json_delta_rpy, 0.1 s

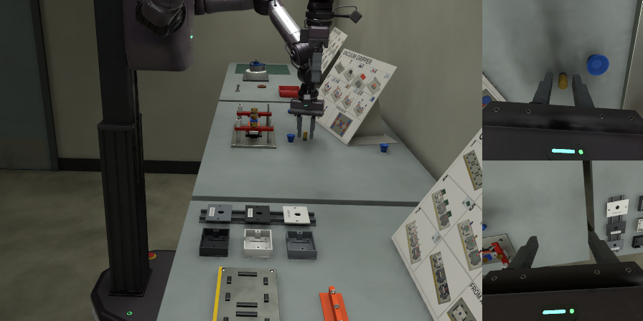R 494 -351 1155, 0 0 -100, -10 -100 0, 79. L 523 30 873, 0 0 -100, -97 23 0, 30. Base. Camera 334 -1593 1390, -2 93 -36, 100 3 2

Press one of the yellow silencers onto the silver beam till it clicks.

{"left": {"position": {"x": 0.2, "y": 0.3, "z": -0.3}, "rotation": {"roll": 0.1, "pitch": 0.1, "yaw": 0.0}, "grip": 0.00}}
